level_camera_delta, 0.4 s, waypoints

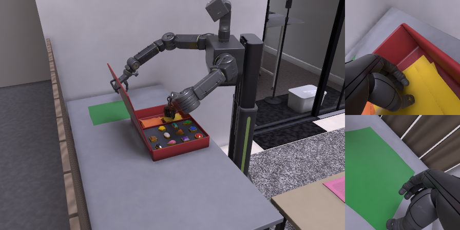R -356 862 1801, -1 100 0, -91 -1 -42, 45, tips 13 10 104, 17 68 106, 3 68 105, -11 69 102, -23 70 92. L -18 931 1569, 0 100 1, 37 1 -93, 16, tips 13 -25 105, 18 -53 105, 4 -53 105, -11 -54 102, -23 -56 92. Base. Camera 951, -1 51 86, 100 2 0

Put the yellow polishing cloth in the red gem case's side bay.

R500500500i500500500m500500500r500500500l500500500 L501501504500500500501t499500499i500500501m499498500r500501500l500500500 B500500500
